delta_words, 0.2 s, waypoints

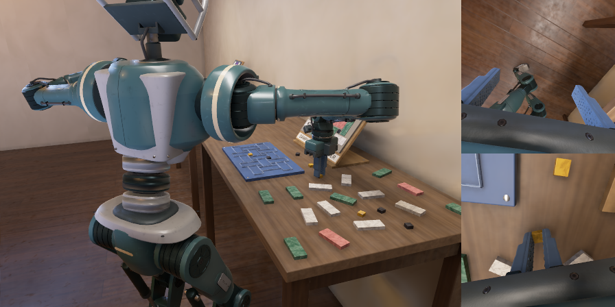R 290 467 1011, 0 100 -1, 82 0 57, 15. L -420 333 1281, 0 100 0, 86 0 50, 110. Base. Camera 485, -1 36 93, 100 3 0

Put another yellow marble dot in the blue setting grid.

R left 2 up 12 away 1 tipaway 0 close 15 L right 0 B500500500
